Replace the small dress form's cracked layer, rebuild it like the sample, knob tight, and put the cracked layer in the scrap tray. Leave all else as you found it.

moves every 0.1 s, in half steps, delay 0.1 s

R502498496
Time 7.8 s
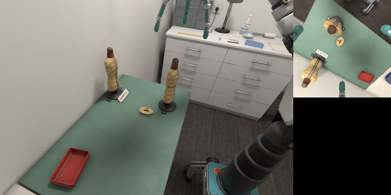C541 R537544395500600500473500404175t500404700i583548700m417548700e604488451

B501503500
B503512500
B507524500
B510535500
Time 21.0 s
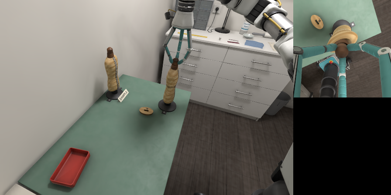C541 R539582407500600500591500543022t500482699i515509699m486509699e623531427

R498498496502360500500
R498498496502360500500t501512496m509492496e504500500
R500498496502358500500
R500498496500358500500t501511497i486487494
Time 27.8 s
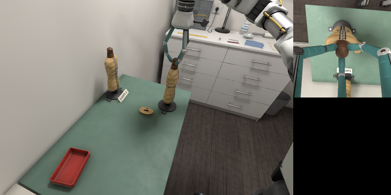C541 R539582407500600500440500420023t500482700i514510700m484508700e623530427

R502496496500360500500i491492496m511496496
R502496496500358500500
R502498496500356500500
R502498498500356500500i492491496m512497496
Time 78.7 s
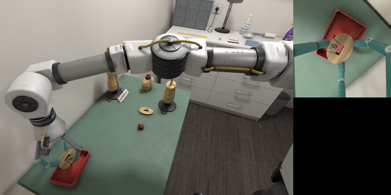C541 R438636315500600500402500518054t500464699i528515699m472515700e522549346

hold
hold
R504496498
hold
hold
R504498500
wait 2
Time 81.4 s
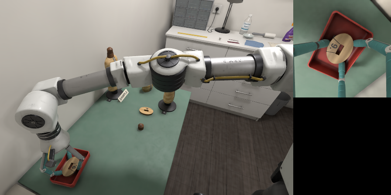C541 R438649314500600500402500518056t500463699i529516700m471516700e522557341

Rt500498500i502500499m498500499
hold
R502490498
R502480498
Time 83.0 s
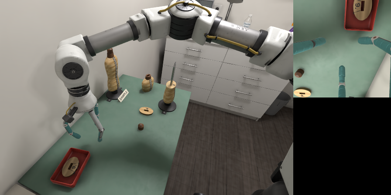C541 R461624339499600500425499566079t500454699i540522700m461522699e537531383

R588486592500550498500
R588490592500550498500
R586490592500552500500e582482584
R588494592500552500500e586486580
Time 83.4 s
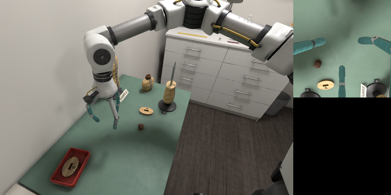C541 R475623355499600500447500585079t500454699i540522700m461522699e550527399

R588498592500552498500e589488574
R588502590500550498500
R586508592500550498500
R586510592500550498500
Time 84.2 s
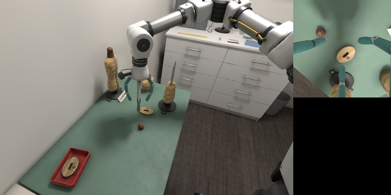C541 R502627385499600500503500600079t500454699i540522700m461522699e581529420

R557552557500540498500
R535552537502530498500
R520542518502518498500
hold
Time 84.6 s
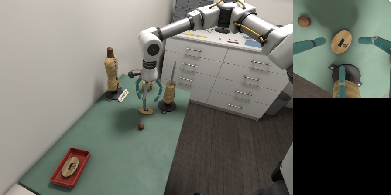C541 R510636393500600500522500598079t500454699i540522700m461522699e589534424

hold
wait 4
R500498496
R498496496
hold
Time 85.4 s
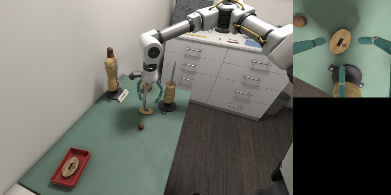C541 R510637394500600500523500597079t500454699i540522700m461522699e588535424

hold
hold
R500516496
R500534496
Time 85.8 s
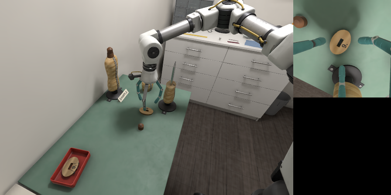C541 R510637394500600500523500597079t500454699i540522700m461522699e588535424

R500554494
R500558494
R500552494
R500538496
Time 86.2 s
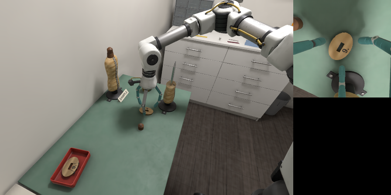C541 R509647393500600500523500597079t500454699i540522700m461522699e585538423

hold
R502508498
hold
hold
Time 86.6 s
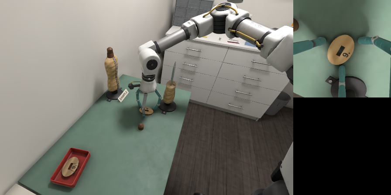C541 R509649393500600500523500597079t500454699i540522700m461522699e585539423

R502498498
hold
Rt500505500i495498500m504498500
hold
Rt500505500m504498500
Rt500505500i496497500m504498500
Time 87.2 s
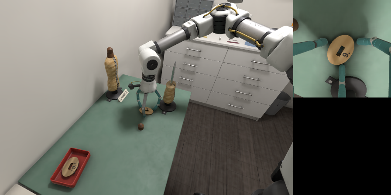C541 R509650393500600500523500597070t500459699i536521700m464521699e585539423

Rt500505500i496497500m504498500
Rt500505500i495497500m504498500
Rt500505500i495498500m504498500
Rt500505500i495498500m504498500
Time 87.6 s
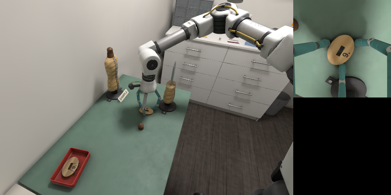C541 R509650393500600500523500597059t500465699i531518700m468518699e585539423

Rt500505500i495497500m504497500
Rt500503499i496497499
Rt500506498i491494497m509494498
Rt500511497i485491496m514491496
R502490498m515492496
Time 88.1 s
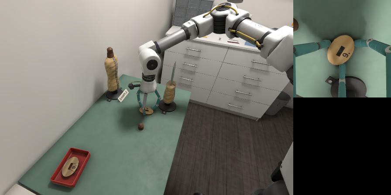C541 R509650393500600500523500597055t500466699i529517699m470517700e585539423

R502476498i487492497
R502456498500506500500m513492497
R502440496500518500500i490490497m510490497
R504426498500530500500
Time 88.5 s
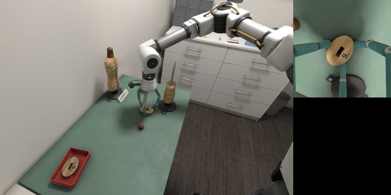C541 R510646393500600500525500597053t500466699i527517699m473518699e586538423

R504412498500540500500
R506404500500548500500
R508398500500550500500m509490498
R510398500500552500500
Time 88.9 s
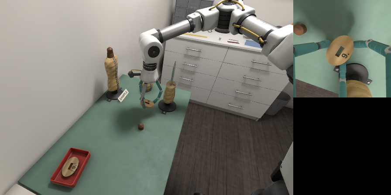C541 R510632393500600500546500589053t500466699i527517699m472518699e591534424

R512398500500552500500
R516398502500552500500i491490497m509489497e530470503
R518398504500550498500e526468501
R520400506500550498500
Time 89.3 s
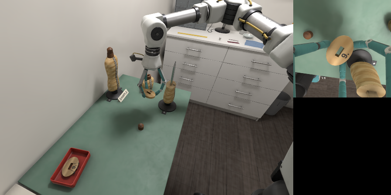C541 R512615394499600500570501571053t500466699i527516699m472517699e596529425

R522402506500550498500
R526402507500552500500
R530402509500552500500i492490498m508490498
R534402511500552500500
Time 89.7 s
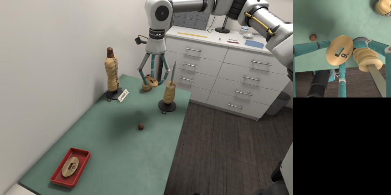C541 R515600396500600500588501548053t500465699i527516699m472517699e601525425

R536404511500550500500
R540408513500550498500e536482501
R544410515500550498500
R550414517500552498500i493490498
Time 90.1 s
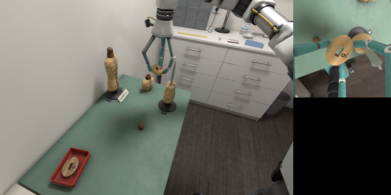C541 R521584398499600500598501521053t500465699i527516699m472516699e606522425

R558418521500552500500
R566432525502552500500
R573448527502550498500m507490498
R570478525500548498500
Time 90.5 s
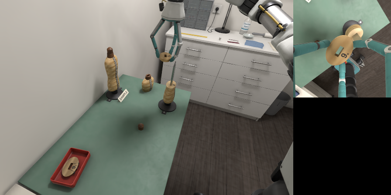C541 R530572402499600500600501491053t500465699i527515699m472516699e615523426

R556512521500544498500
R538536513500536498500
R520544504500524498500i494490498m506489498
R508536500500514500500
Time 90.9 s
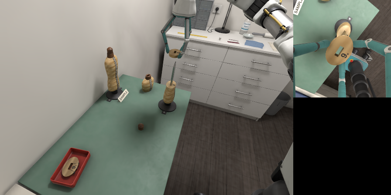C541 R539573406500600500595500470053t500465699i527515699m472516699e620528427

R504522498
hold
hold
hold
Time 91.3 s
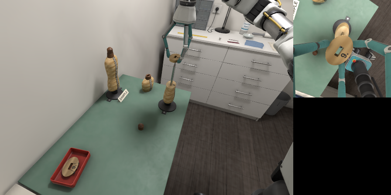C541 R540578406500600500593500464053t500464699i527515699m471515699e622530427

hold
R502498498500498500500
R504500498500494500500
R506502500500492500500
R506504500502492500500
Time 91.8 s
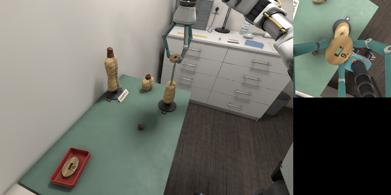C541 R540578406500600500594500466053t500464699i527515699m471515699e623531427

R506508498
R504514498
R502520498500498500500
R502526498
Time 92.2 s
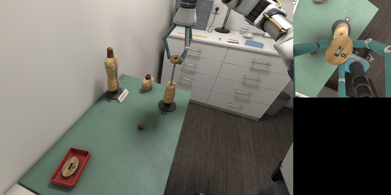C541 R541580407500600500595500468053t500464699i527515699m471515699e623532428

R500532498
R502538496
R502546496
R502554496
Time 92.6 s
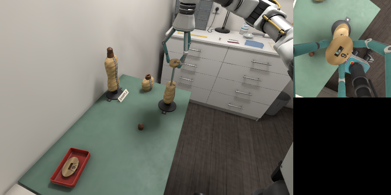C541 R541586407500600500595500469053t500464699i527515699m471515699e625534428

R500564498
R500574498
R502578498
R502580496e514518498
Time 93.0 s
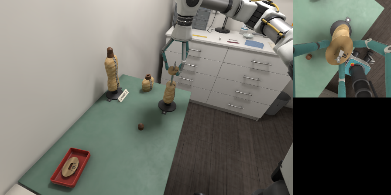C541 R541597407500600500595500469053t500465699i527515699m471516699e626538428

R500570496
R500558496
R502542496
R502532498t500510498i496493498m505493498
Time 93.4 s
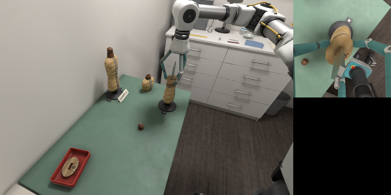C541 R541609407500600500595500469053t500464699i527515699m471515699e627539428

R502518498t500503500i499498500m502498500
Rt500499500i501500500m499500500
Rt500499500i501501500m499501500
Rt500499500i502501500m498501500
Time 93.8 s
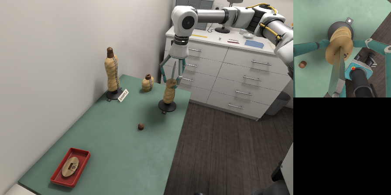C541 R541612407500600500595500469056t500463699i528516699m471517699e627540428

Rt500498500i502501500m498501500
Rt500495500i506503500m495503500
Ri506504500m495503500
Rt500498500
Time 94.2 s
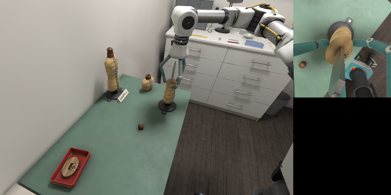C541 R541612407500600500595500469064t500459699i532518699m467519699e627540428

Rt500501500
hold
hold
R500482496t500497500i503502500m497502500
R500462496
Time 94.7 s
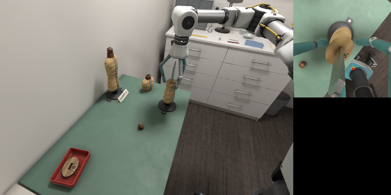C541 R541612407500600500595500469070t500459699i535521699m464520699e627540428

R500432496
R502410498
R502394498
R502384498
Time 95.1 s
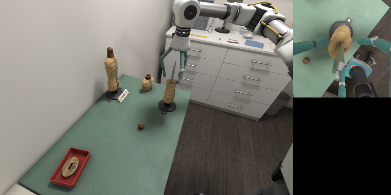C541 R541599407500600500595500469075t500456699i538522699m462522699e626538428

R502378496
R498380500500502500500t500497500i503501500m497502500
R482396522500512500500t500493500i507504500m494504500
R461424547500524500500t500493500
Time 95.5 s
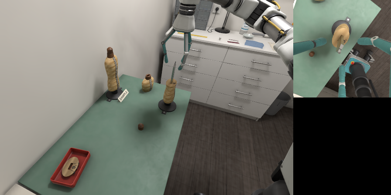C541 R540581408499600500594501467081t500453699i540523699m459523699e623533428

R441472571500532498500m496502500
R430518583500536498500e456480497
R428556589502536500500e458488497
R430578587502536500500
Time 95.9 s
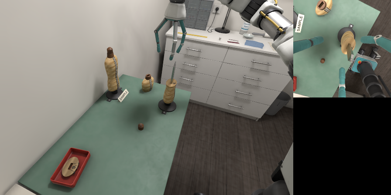C541 R529580420500600499587499450090t500449699i544526699m456525699e615528427

R434590583502536502500
R436596579502536502500
R443604573502528502500
R447608565502520502500
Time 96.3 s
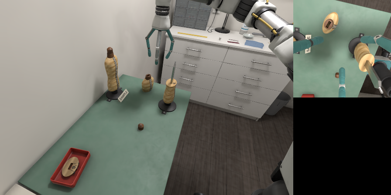C541 R518596434501600499575499434090t500449699i544526699m456525699e607529427

R457612553
R465608541
R479592526502502502500e470520497
R490568514e480518500
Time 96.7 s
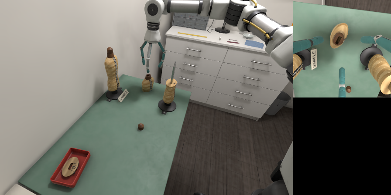C541 R512614442501600499572499431090t500449699i544526699m456525699e600533426

R496540504
hold
hold
hold
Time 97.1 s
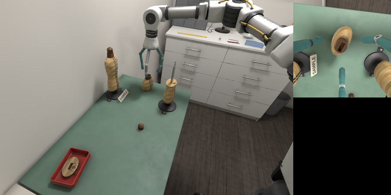C541 R511620443500600500572500430090t500449699i544526699m456525699e599534426

hold
R504516494500498500500
R504538494
R504564494
R502578494502498500500
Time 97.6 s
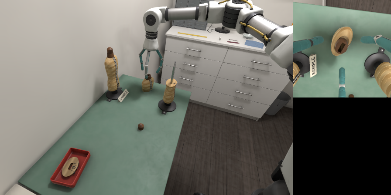C541 R511623443500600500572500431090t500449699i544526699m456525699e598536426

R502588496
R502590496
R502586498
R502578498
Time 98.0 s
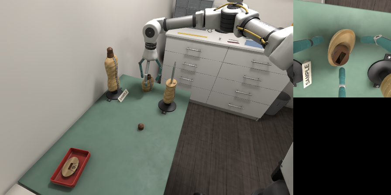C541 R511638442500600500573500431090t500449699i544526699m456525699e596541426

R502560496e480522498
R502542496e484516498
R502522496e490508498
R502508498
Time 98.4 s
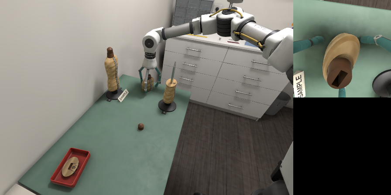C541 R511648442500600500573500431090t500449699i544526699m456525699e594543426

hold
hold
hold
hold
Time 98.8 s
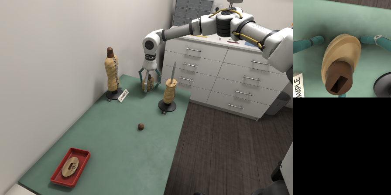C541 R511649442500600500573500431090t500449699i544526699m456525699e594543426

Rt500505500i496497500m505498500
hold
Rt500505500i496497500m504498500
Rt500505500i496498500m504497500
Rt500505500i495498500m504497500
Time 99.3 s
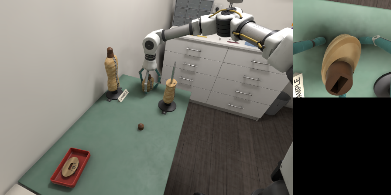C541 R511649443500600500573500431080t500454699i541523699m460523699e594543426

Rt500505500m504497500
Rt500505500i496498500m504498500
Rt500505500i496497500m504498500
Rt500505500i496497500m504498500
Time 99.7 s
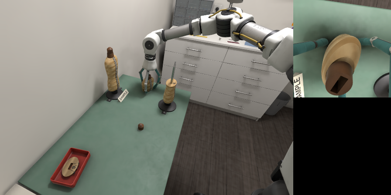C541 R511649443500600500573500431068t500461699i535521699m465520699e594543426

Rt500505500i496498500m504498500
Rt500505500i496498500m504497500
Rt500499500i496498500m499500500
Rt500503499m504498499
Rt500507498i492495498m510494498
Rt500512498i487492497m515491497
Ri486492497m515491497
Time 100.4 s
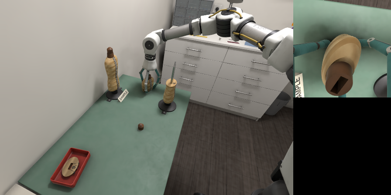C541 R511649443500600500573500431058t500466699i530518699m469519699e594543426

Rt500511498i487492497m514491497
hold
R500488496
R502474496
R502450496500498500500
R504426494500494500500
R506404488500490500500
